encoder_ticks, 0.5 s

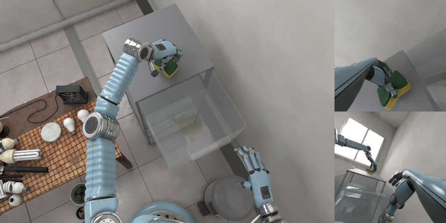R joints -7 27 23 141 74 -53 -8, 433 -171 913, 30 51 -81, 81 31 50, 108, tips 16 23 126, 25 155 127, 7 155 127, -11 156 122, -28 156 103. L joints 82 46 -36 47 77 -70 -21, 756 218 931, -15 9 -98, -84 51 17, 42, tips 16 -56 128, 25 -116 128, 6 -114 128, -11 -110 123, -28 -111 106. Torso joints 287. Camera 229 39 1899, 31 11 -94, 32 -95 0
1972,2355,2306,3657,2893,1442,1959,108,16,23,126,25,155,127,7,155,127,-11,156,122,-28,156,103,2979,2576,1641,2580,2923,1247,1806,42,16,-56,128,25,-116,128,6,-114,128,-11,-110,123,-28,-111,106,287

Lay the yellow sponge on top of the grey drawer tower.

1905,2322,2183,3536,2958,1505,1516,108,16,23,126,25,155,127,7,155,127,-11,156,122,-28,156,103,2950,2571,1639,2589,2916,1277,1806,76,16,-39,128,25,-138,128,6,-136,129,-11,-133,124,-28,-141,107,287
